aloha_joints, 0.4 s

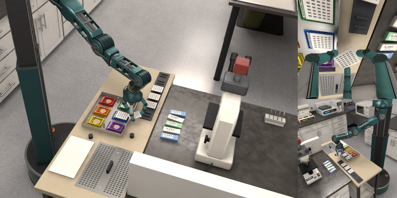R joints 55 58 29 -3 -115 -4, 388 -447 967, 11 -16 -98, 61 -77 19, 56, tips 0 -36 152, 31 18 152, -32 19 152. Torso joints 775. Base. Camera 94 -1601 2136, 22 71 -66, 97 -23 8
[0.958, 1.009, 0.504, -0.047, -2.015, -0.065, 0.38, 0.000, -0.036, 0.152, 0.031, 0.018, 0.152, -0.032, 0.019, 0.152, 0.775, 0.000, 0.000, 0.000]

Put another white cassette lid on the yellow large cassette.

[0.989, 0.951, 0.624, -0.342, -2.000, -0.775, 0.28, 0.000, -0.033, 0.151, 0.029, 0.017, 0.152, -0.029, 0.016, 0.152, 0.775, 0.000, 0.000, 0.000]
